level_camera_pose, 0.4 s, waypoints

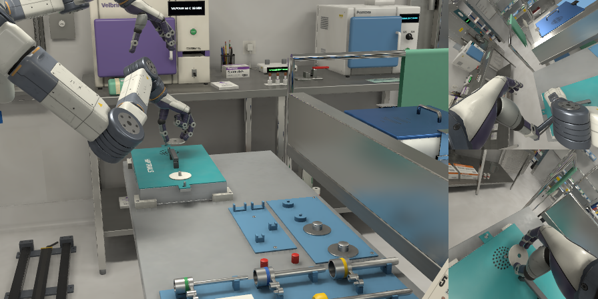R -146 423 1533, 0 100 -1, 86 1 51, 40, tips 15 20 124, 23 74 125, 6 76 125, -10 42 56, -22 42 51. L -203 168 1551, 0 100 0, -88 0 -47, 96, tips 15 12 123, 21 -106 124, 4 -106 125, -13 -107 122, -28 -104 102. Base. Camera 526, 0 29 96, 100 1 0
R464606633500600499586501551040t500500500i500500500m500500500r500500500l500500500 L449542638500600500412500453096t500500500i500500500m500500500r500500500l500500500 B500500500

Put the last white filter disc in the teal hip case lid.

R460608636500600499586501551025t500505499i500499499m500496499r501499500l501499500 B500499500
